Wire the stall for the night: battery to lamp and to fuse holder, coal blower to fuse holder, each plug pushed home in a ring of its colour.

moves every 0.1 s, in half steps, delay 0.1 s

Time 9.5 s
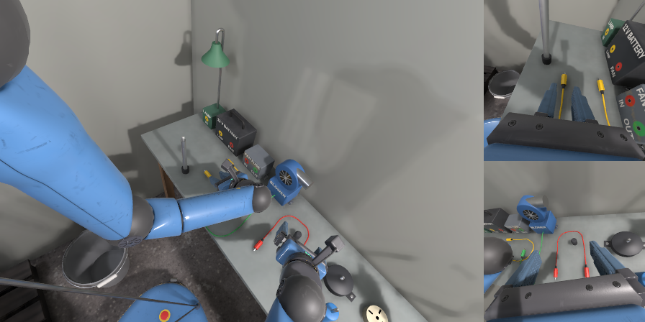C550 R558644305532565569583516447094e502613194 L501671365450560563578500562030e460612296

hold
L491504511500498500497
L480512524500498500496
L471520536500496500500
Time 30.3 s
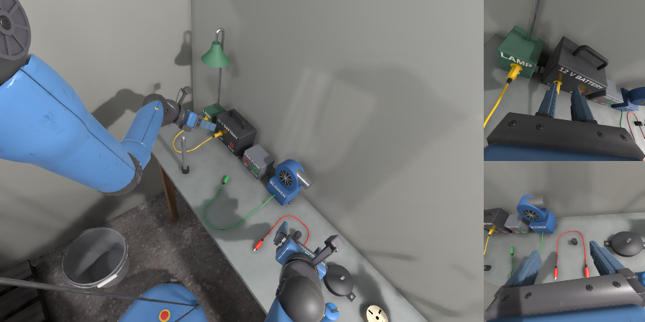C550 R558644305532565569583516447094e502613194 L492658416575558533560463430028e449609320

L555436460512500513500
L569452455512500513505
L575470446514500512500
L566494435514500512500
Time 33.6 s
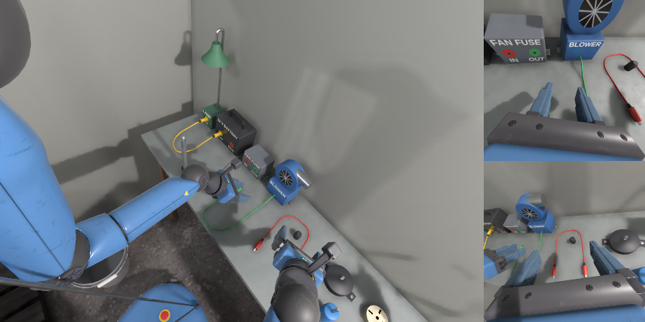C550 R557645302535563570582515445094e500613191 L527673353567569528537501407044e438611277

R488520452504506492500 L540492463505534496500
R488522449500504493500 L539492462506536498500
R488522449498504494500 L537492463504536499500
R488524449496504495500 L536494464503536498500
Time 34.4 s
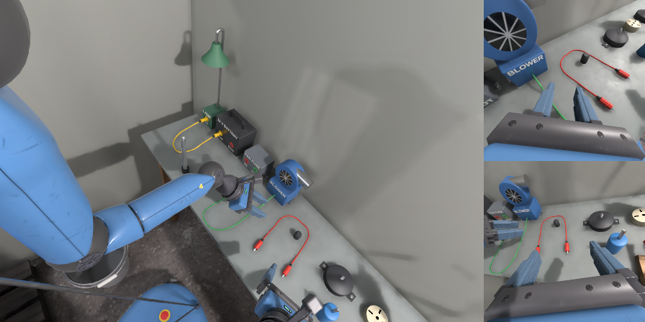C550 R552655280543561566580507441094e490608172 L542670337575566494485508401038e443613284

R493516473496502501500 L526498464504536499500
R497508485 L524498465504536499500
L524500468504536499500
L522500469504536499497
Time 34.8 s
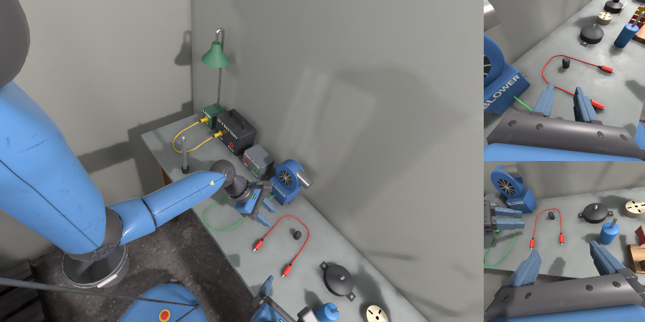C550 R550658275544563564580506440094e488607168 L548670329572566477460513409038e447613289

L521500468504534499500
R500500500 L518500467504534499500
L517500468506536501500
L516500471506536501500
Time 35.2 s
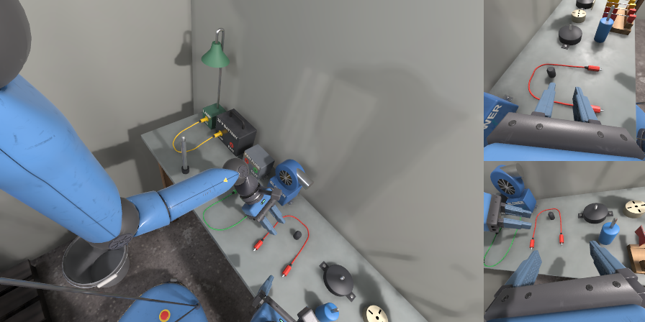C550 R551658275544563564580506440094e488607168 L553670322564566461437516424035e454613295

L514502472506534501500
L514502472507534503500
L513502473508536504500
L513502473508536504500
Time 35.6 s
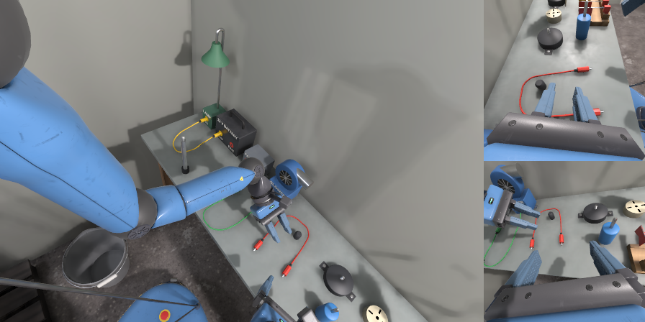C550 R551658275544563564580506440094e488607168 L556671316551570449419518444035e461612300

L512502476508534504500
L511502477508534504500
L509504479509534506500
L508502480511534505500
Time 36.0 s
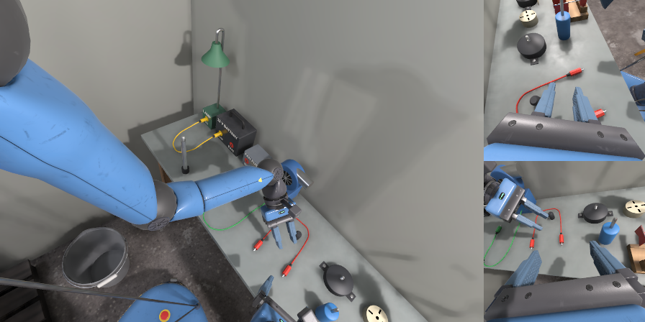C550 R551658275544563564580506440094e488607168 L558671310534574442407518468035e470610304

L509502481511532505500
L509502481512532506500
L508502484513532508500
L507502485513532508500
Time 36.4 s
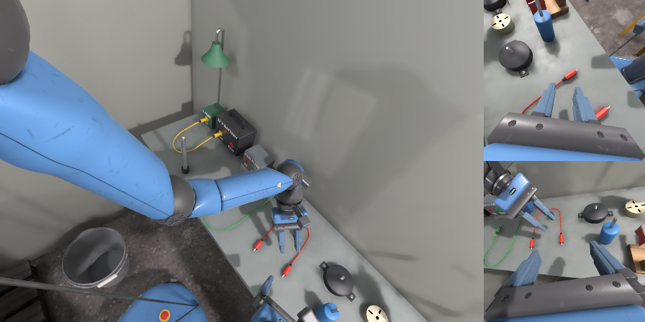C550 R551658275544563564580506440094e488607168 L560672306516581443401516494035e479607306

L507502485513532508500
L505502486516532508500
L506500488516532508500
L506498488516530508500
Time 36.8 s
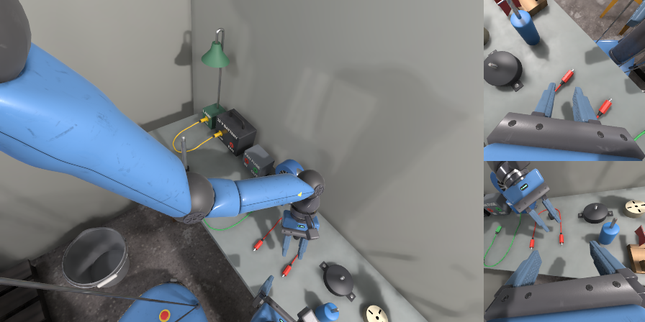C550 R551658275544563564580506440094e488607168 L562673303498587451402509520035e489603306

L506498491515528507500
L504500492512524506500
L503500493508516504500
L500498497506508501500
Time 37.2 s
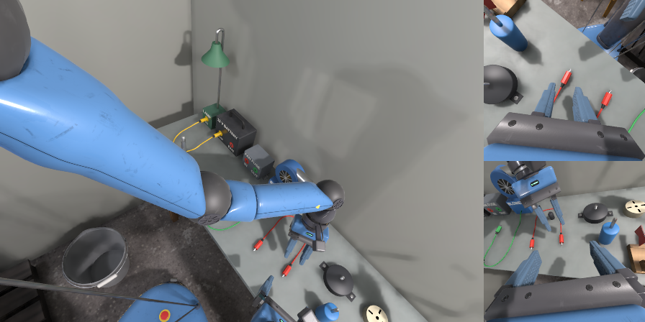C550 R551658275544563564580506440094e488607168 L563673301485591461408501539035e497599304

hold
hold
L498508494
L497518485
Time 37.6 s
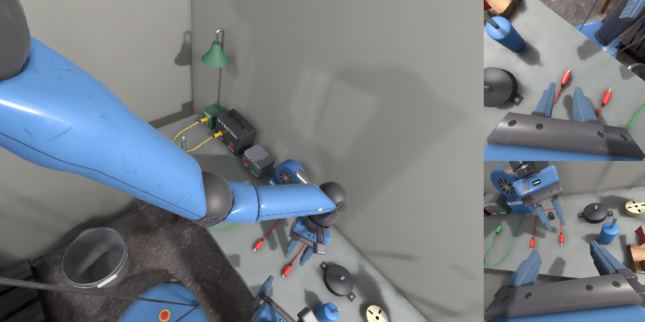C550 R551658275544563564580506440094e488607168 L563673301484591463409501541035e498598303

L495528479
L494532477
L494528482
L496522488
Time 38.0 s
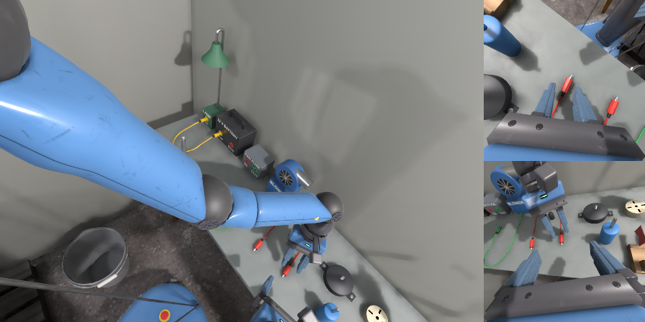C550 R551658275544563564580506440094e488607168 L562679296484591463409500541035e498599302

L498516494
L498510497500500500500
L499504498
hold
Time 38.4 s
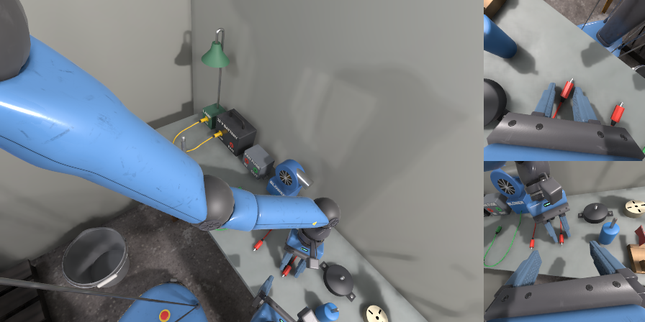C550 R551658275544563564580506440094e488607168 L561682295483591463409500541035e498598301

L500500500
L500500500500500500465
hold
hold
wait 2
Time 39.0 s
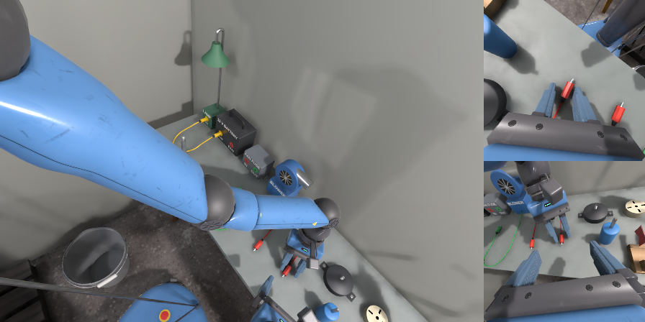C550 R551658275544563564580506440094e488607168 L561682295483591463409500541027e499598301

hold
hold
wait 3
L500492500
L501478502500498500500
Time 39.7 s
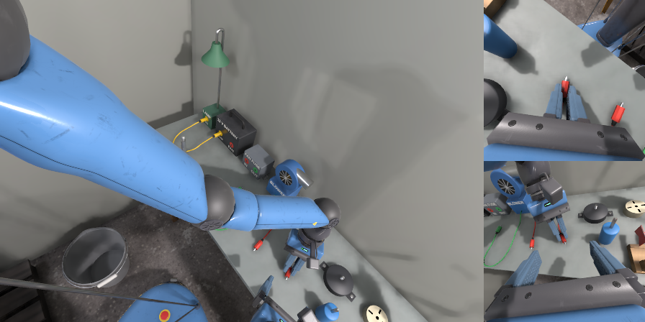C550 R551658275544563564580506440094e488607168 L561682295483591463409500541014e499598301

L508456504498492497500
L515434507495484496500
L521414512491476494500
L523404515490472493500
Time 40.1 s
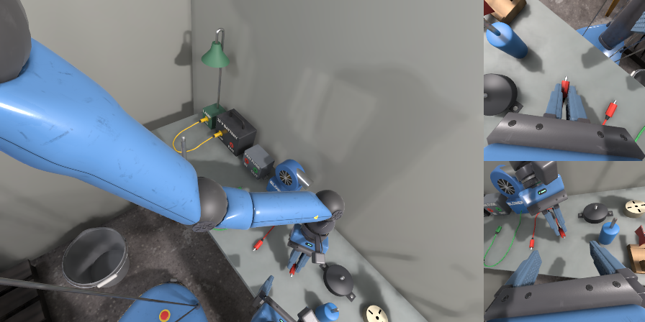C550 R551658275544563564580506440094e488607168 L563673296488591461406503535014e495601301

L524400520490470493500
L519398523490468493500
L511402529489466491500
L503406532489466491500
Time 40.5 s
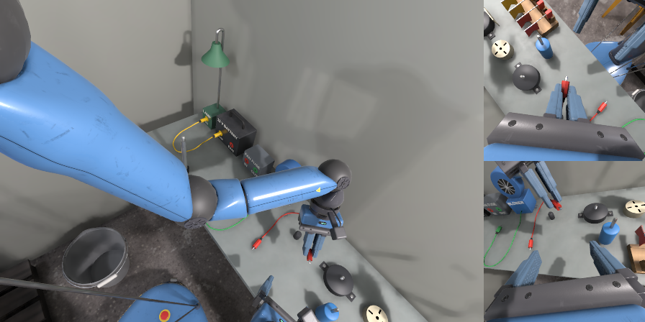C550 R551658275544563564580506440094e488607168 L568651300503588453401510513014e490603304

L495412534490466493500
L488418538491466494500
L482426540491464494500
L482428540491464494500
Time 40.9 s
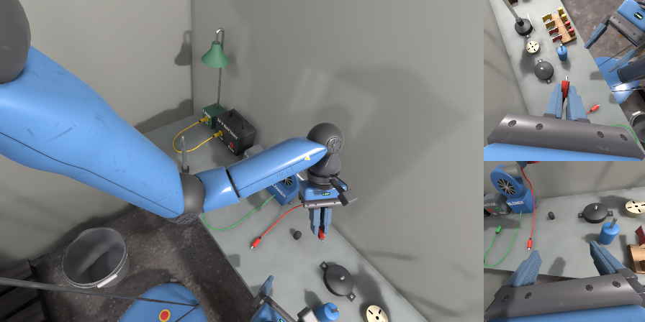C550 R551658275544563564580506440094e488607168 L567632308521584450402516486014e484605306

L479432540493466493500
L480434541493466493500
L484436539493466493500
L487436537493466493500
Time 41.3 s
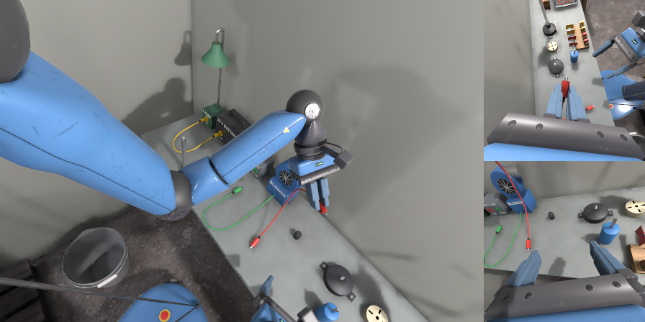C550 R551658275544563564580506440094e488607168 L563617317539579453411520459014e479607308

L493438537493464493500
L499438536493464493500
L508438531493466493500
L515440531491466491500
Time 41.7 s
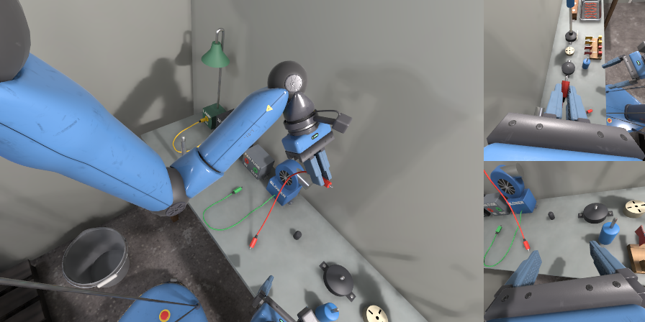C550 R551658275544563564580506440094e488607168 L561605324553575460424521439014e477607310

L521446529491466491500
L522450526491466491500
L522456526489468491500
L517470527487468492500
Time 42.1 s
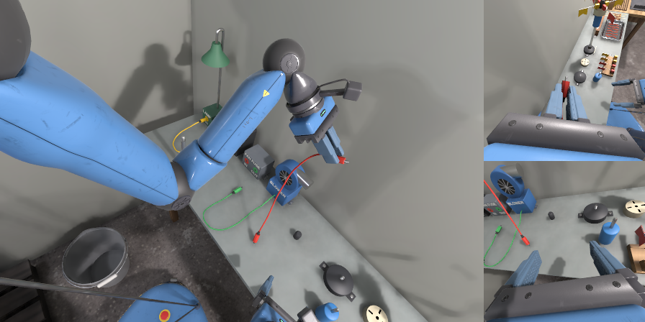C550 R551658275544563564580506440094e488607168 L565591331567569473447520418014e479605313

L504492529488466497500
L489516533488468501500
L472546533487470507500
L456568532488472511500
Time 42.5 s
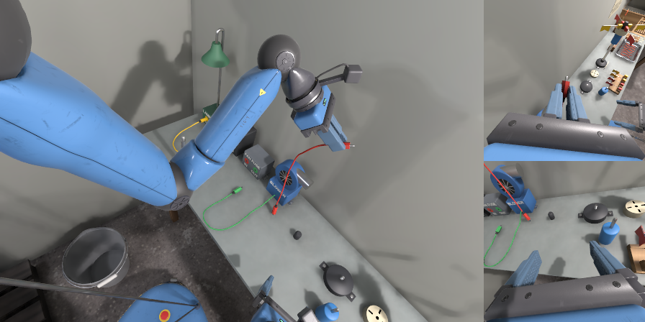C550 R551658275544563564580506440094e488607168 L566589338575565484469512406014e477606312

L443580531489476515500
L438586530490478517500
L436586531492480516500
L435582533492480516500
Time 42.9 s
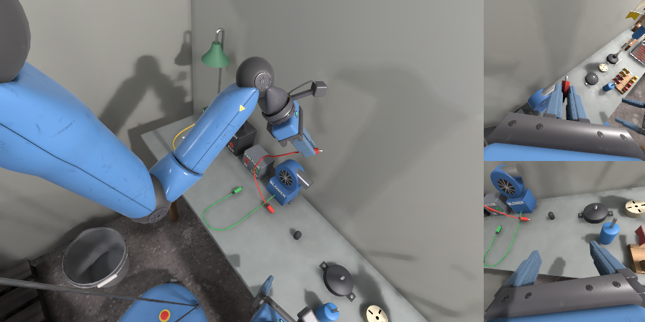C550 R551658275544563564580506440094e488607168 L555605345570571492487502401014e466610306

L431578538493478515500
L429574542495476514500
L426564551497474512500
L426556561495474511500
